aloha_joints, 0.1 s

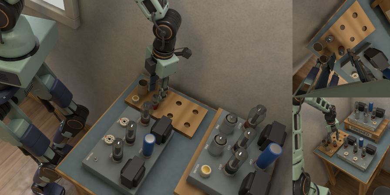R joints -12 34 -13 106 11 40 -50, 511 21 104, 1 0 -100, 69 -73 0, 46. Torso joints 373. Base. Camera 545 -605 833, -7 63 -78, 97 21 8
[-0.217, 0.597, -0.222, 1.856, 0.197, 0.702, -0.872, 0.34, 0.373, 0.000, 0.000, 0.000]

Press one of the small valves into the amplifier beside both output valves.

[-0.204, 0.640, -0.208, 1.864, 0.210, 0.649, -0.878, 0.34, 0.373, 0.000, 0.000, 0.000]
